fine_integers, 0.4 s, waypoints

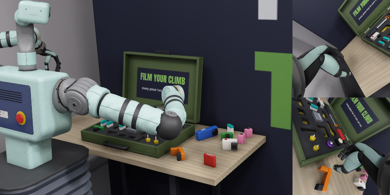R 462 -317 109, 2 1 -100, 89 46 2, 26, tips 12 20 104, 18 59 105, 3 59 105. L 415 312 311, 0 0 -100, -100 0 0, 44, tips 13 -11 105, 18 -68 106, 3 -68 106. Base. Camera -1005 -1298 780, 76 58 -29, 59 -81 -6
46159,-31654,10916,16249,26801,308,2625,1233,2012,10421,1763,5889,10519,350,5904,10518,41489,31165,31078,22152,-22232,-35,4423,1293,-1093,10478,1821,-6761,10568,346,-6792,10562,0,0,0

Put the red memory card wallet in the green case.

44170,-44202,9209,21878,22470,108,2653,1246,1986,10424,1760,5896,10517,353,5911,10515,41499,31154,31106,22164,-22238,-44,4445,1302,-1096,10479,1818,-6727,10569,350,-6749,10560,-4,-6,2
